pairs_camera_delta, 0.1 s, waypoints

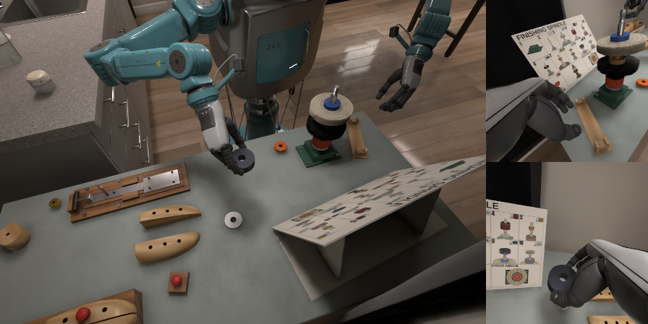R -4 -7 554, 50 56 67, -9 80 -60, 32, tips 15 15 124, 15 78 125, 6 44 63. L 428 -186 778, -41 55 73, 0 -80 60, 33, tips 15 -23 124, 23 -71 125, 7 -71 125. Base. Camera 661, -5 -60 -80

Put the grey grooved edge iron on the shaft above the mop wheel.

R: position x=+73 y=-72 z=+2 rotation rx=-0.3 ry=-6.0 rz=-8.1 grip=-15 thumb thumb_x=+1 thumb_y=+14 thumb_z=-2 index index_x=+1 index_y=-14 index_z=-2 middle middle_x=+0 middle_y=+0 middle_z=+0 | L: position x=+0 y=+0 z=-1 rotation rx=+0.0 ry=-0.2 rz=-0.1 grip=+1 thumb thumb_x=+1 thumb_y=-1 thumb_z=+0 index index_x=+1 index_y=+0 index_z=+0 middle middle_x=+0 middle_y=-1 middle_z=+0 | base forward=+0 left=+0 turn_left=+0.0
